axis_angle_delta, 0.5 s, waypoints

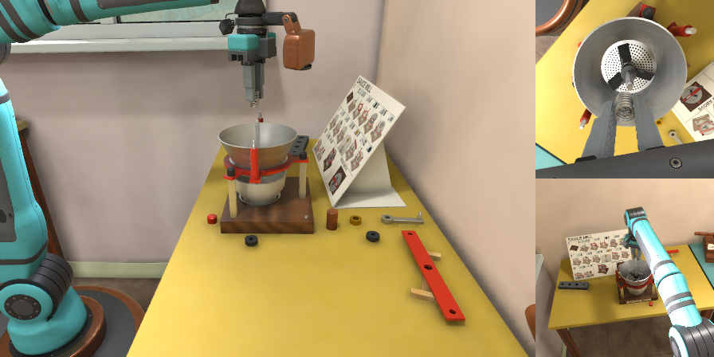R 437 -440 286, -1 0 -100, 100 3 -1, 20. Base. Camera -187 -900 455, 74 51 -43, 56 -83 -2

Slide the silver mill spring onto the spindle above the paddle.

position: 0.6 -0.1 -4.9; rotation: -0.86 -0.49 -0.14 0.5; gripper: 0.0
base: 0.0 0.0 0.0
